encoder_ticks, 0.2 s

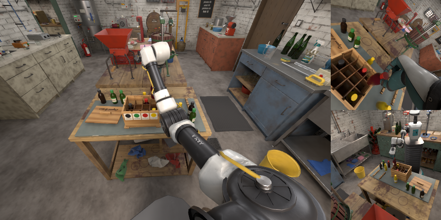R joints 63 14 69 3 -94 7, 657 -372 301, 0 0 -100, 96 -27 0, 9, tips 15 31 125, 16 63 125, 7 45 63, -10 43 56, -22 42 51. Torso joints 355. Base. Head -35 40. Camera 78 -52 663, 60 -43 -67, -57 -82 2
2765,2206,2837,2082,977,2129,9,15,31,125,16,63,125,7,45,63,-10,43,56,-22,42,51,355,0,0,2048,1655,2508

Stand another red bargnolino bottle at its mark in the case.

2761,2144,2846,2027,972,2152,0,17,48,119,18,46,119,7,45,63,-10,43,56,-21,42,51,356,0,0,2048,1655,2508
